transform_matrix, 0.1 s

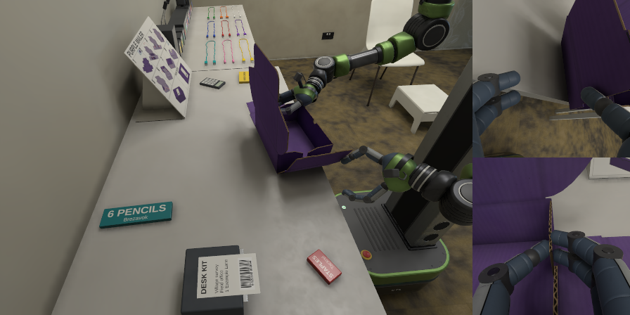R 573 -117 64, 91 14 -39, 15 -99 0, 0, tips 0 -7 145, 12 7 145, -12 7 145. L 450 222 68, 74 -44 -51, -5 -79 61, 65, tips 0 41 141, 12 -41 142, -12 -41 142. Base. Camera 754 655 571, -4 -73 -68, -100 8 -3
right matrix: 0.385 0.153 0.910 0.573 0.062 -0.988 0.140 -0.117 0.921 0.002 -0.390 0.064; gripper: 0.000; thumb: 0.000 -0.007 0.145; index: 0.012 0.007 0.145; middle: -0.012 0.007 0.145
left matrix: 0.666 -0.054 0.744 0.450 0.425 -0.792 -0.438 0.222 0.613 0.608 -0.505 0.068; gripper: 0.065; thumb: 0.000 0.041 0.141; index: 0.012 -0.041 0.142; middle: -0.012 -0.041 0.142
base: 0.000 0.000 0.000

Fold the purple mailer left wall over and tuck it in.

right matrix: 0.354 0.158 0.922 0.573 0.060 -0.988 0.146 -0.116 0.933 0.003 -0.359 0.061; thumb: 0.000 0.017 0.129; index: 0.012 -0.014 0.134; middle: -0.012 -0.012 0.136
left matrix: 0.713 -0.015 0.701 0.454 0.486 -0.710 -0.510 0.185 0.505 0.704 -0.499 0.079; gripper: 0.066; thumb: 0.000 0.043 0.141; index: 0.012 -0.040 0.142; middle: -0.012 -0.040 0.142
